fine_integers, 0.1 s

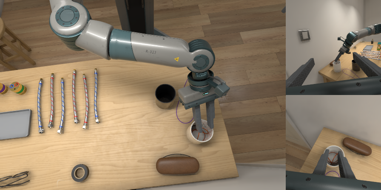R 764 181 128, 58 14 -80, 22 -97 0, 29. L 536 481 316, 63 -77 -7, -77 -64 2, 128. Camera 853 -1 751, -34 -2 -94, 11 99 -6
76445,18115,12760,-28946,-3280,-9635,2947,53611,48068,31634,17651,-8116,16290,12800

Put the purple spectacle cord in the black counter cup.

71549,19403,14940,-29399,-2064,-9650,4522,53614,48097,31616,17655,-8126,16303,12800
